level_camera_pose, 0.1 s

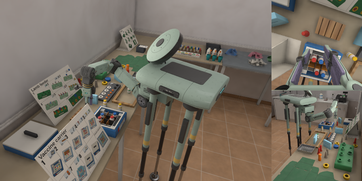R -269 778 1030, -6 100 0, 3 1 100, 43. Base. Camera 949, 3 53 85, 100 -7 0
R433695508494600500503501600043 B500500500

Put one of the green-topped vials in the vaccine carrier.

R421695500488599497477501597047
